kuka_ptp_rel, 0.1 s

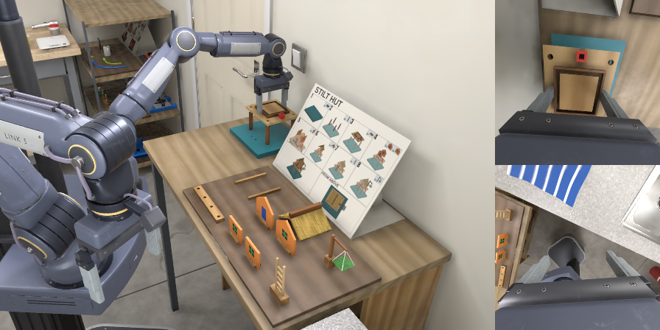R joints 23 -12 2 96 -18 88 9, 290 -402 303, 0 0 -100, -50 -87 0, 110. L joints 42 43 20 47 -31 82 -86, 509 576 126, 0 1 -100, -86 -52 -1, 88. Torso joints 574. Base. Camera 511 -907 827, -5 84 -54, 100 6 0

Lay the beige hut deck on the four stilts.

L: PTP_REL {A1 0.11, A2 0.17, A3 -0.05, A4 0.22, A5 0.00, A6 -0.39, A7 0.02}
L: GRIP(78.3)
